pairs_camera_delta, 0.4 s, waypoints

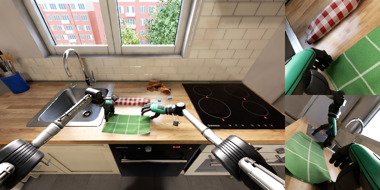R 25 137 708, -60 53 60, -77 -58 -26, 40, tips 15 20 124, 21 76 125, 4 75 126, -13 76 121, -28 77 109. L -216 141 708, 1 93 36, -14 36 -92, 64, tips 15 -8 125, 21 -88 125, 4 -87 125, -12 -86 122, -28 -88 109. Base. Head 0 39. Camera 733, 0 -78 -63

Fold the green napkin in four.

R: position x=+6 y=-1 z=-1 rotation rx=-0.1 ry=+0.1 rz=+0.0 grip=+7 thumb thumb_x=+0 thumb_y=-7 thumb_z=+1 index index_x=+0 index_y=+1 index_z=+0 middle middle_x=+0 middle_y=+0 middle_z=+0 ring ring_x=+0 ring_y=+0 ring_z=+0 little little_x=+0 little_y=+0 little_z=+0 | L: position x=-2 y=-4 z=+2 rotation rx=-0.3 ry=+0.0 rz=+0.0 grip=+1 thumb thumb_x=+0 thumb_y=+0 thumb_z=+0 index index_x=+0 index_y=+0 index_z=+1 middle middle_x=+0 middle_y=-2 middle_z=+0 ring ring_x=+0 ring_y=+0 ring_z=+0 little little_x=+0 little_y=+0 little_z=+0 | base forward=+0 left=+0 turn_left=+0.0 | head pan=+0.1 tilt=+0.1
